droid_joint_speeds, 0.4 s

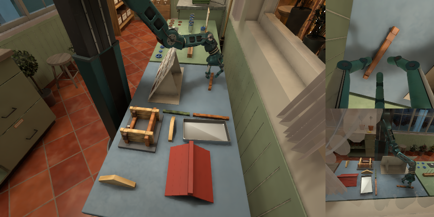R joints -53 30 53 -33 -57 -123, 429 372 56, 0 0 -100, -99 -12 0, 43, tips 0 -31 152, 26 15 153, -26 15 152. Torso joints 736. Base. Camera 524 -578 666, -31 63 -71, 91 41 -3

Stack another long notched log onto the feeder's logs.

[0.01, 0.08, -0.40, -0.12, 0.27, 0.21, 0.75, 0.000, 0.006, 0.000, -0.004, -0.002, 0.002, 0.004, -0.003, 0.001, 0.000, 0.000, 0.000, 0.000]
